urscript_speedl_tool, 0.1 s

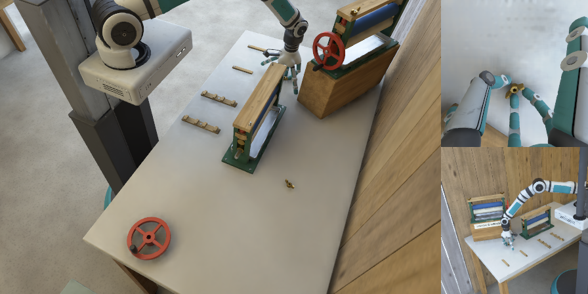R 289 913 1068, -1 100 0, 84 1 55, 30, tips 0 -23 147, 113 -37 129, 14 19 146, -14 19 146, -113 -37 129. Base. Camera 928, 0 80 59, 100 0 0

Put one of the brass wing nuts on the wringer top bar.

speedl(in_tool([0.000, 0.000, 0.000, 0.00, 0.00, 0.00]), a=5)
rq_move(209)
set_thumb([0.000, 0.020, -0.001])
set_index([0.000, 0.000, 0.000])
set_middle([-0.010, -0.011, -0.004])
set_ring([0.009, -0.012, -0.004])
set_little([0.000, 0.000, 0.000])
set_base([0.000, 0.000, 0.00])
